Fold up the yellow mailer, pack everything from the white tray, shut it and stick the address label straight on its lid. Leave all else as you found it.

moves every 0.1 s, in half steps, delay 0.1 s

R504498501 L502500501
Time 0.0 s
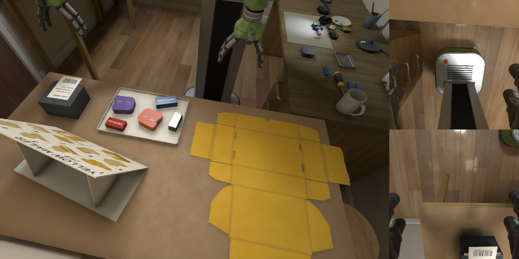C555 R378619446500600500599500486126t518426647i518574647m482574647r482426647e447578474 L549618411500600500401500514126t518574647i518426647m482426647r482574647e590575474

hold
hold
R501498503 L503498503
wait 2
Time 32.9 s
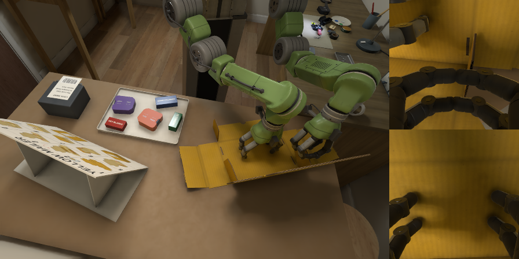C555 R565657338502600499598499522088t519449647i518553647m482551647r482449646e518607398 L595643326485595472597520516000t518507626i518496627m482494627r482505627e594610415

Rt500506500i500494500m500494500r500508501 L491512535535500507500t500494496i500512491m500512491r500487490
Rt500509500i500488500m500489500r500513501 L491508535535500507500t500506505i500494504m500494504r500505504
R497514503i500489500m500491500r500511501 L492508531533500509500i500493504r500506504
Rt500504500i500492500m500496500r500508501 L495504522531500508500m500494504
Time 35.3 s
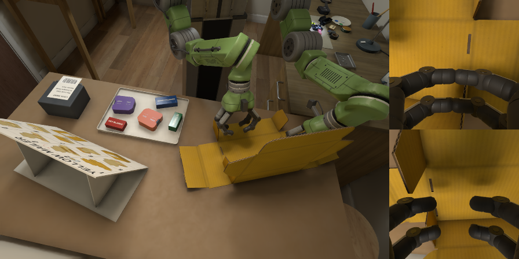C555 R542639344512594467597496523032t519474632i518522630m482522629r482478629e498614423 L592645337476597511595520524000t518506627i518495626m482493626r482505625e596599405

Rt500507496i500492497m500492497r500508497 Lt500506503i500495503m500495503r500506504
Rt500513495i500488495m500488495r500512495
R499500502t500515494i500483491m500483491r500517491 Lt500503501r500505503
Ri500488494m500488494r500512494 Lt500500501i500499501m500500501r500503503
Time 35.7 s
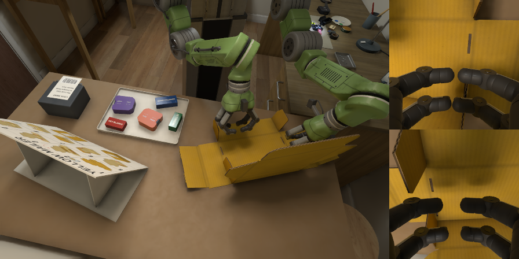C555 R543639344512594467597496523005t519487626i518508624m482509624r482492624e498614423 L592644337477597511595520524005t518512629i518491629m482489629r482507627e596599405

Rt500494505i500511507m500511507r500489507 Lt500496499i500504498m500504499r500499501
Rt500487506i500519509m500516508r500484508 Lt500489494i500514491m500515491r500489494
Lt500484489i500522483m500522484r500481487
Li500520485m500521484r500482487
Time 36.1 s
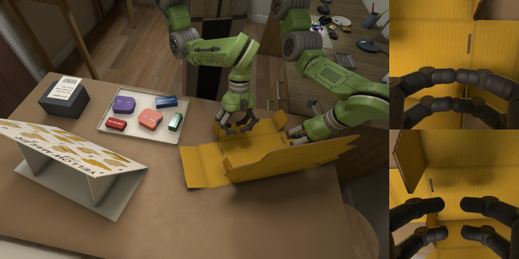C555 R543639344512594467597496523025t519479630i518520630m482520630r482480630e498614423 L592645337477597511595520524000t518506627i518495627m482493626r482505626e596599405

R485492508491500497500 L501506503t501491494i500515489m500515490r500485490
R453476520473500493500m500501500 L501512503502500501500t501495497i500510494m500510495r500491495
R433468531458502488500 L501516503504500501500t500499500i500504498m500504499r500496499
R438472534452502486500 Lt500504502i500498501m500498502r500502502
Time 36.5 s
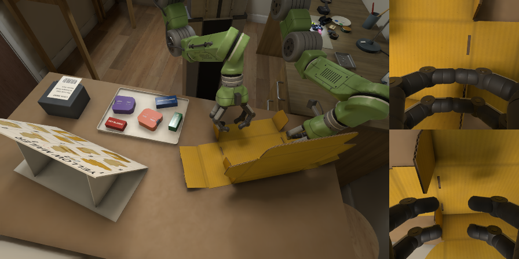C555 R535635347516586452597496524030t519477631i518523631m482523631r482478631e490616435 L592646337476596512595520525000t519507627i518495627m482493627r482505626e596599405

R455484534452506486500 Lt500505502i500495502m500496502r500505503
R475496532452508486500
R487504532453510484500 Lt500496498i500505497m500505497r500498499
R493508534453510484500 Lt500489493i500515490m500515490r500489493
